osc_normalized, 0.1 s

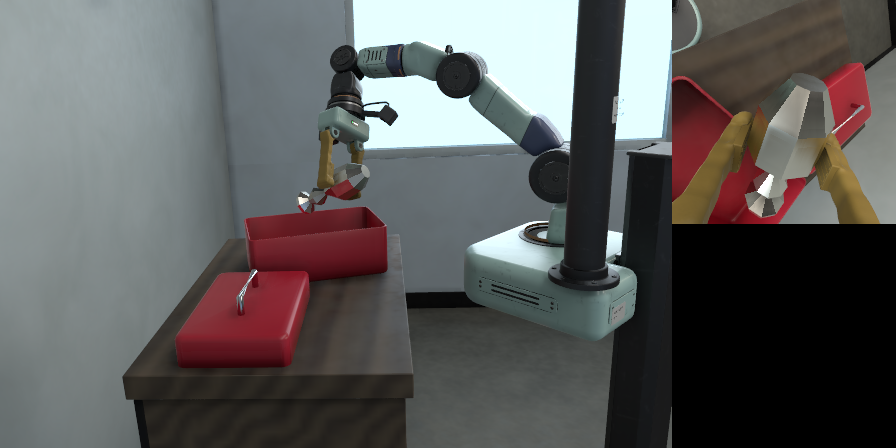R 318 238 169, -33 44 -84, -3 88 47, 52. Camera -432 884 391, 73 -62 -28, -66 -75 -5

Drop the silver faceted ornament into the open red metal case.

[0.073, -0.046, -0.060, -0.018, -0.098, 0.042, 0.15]
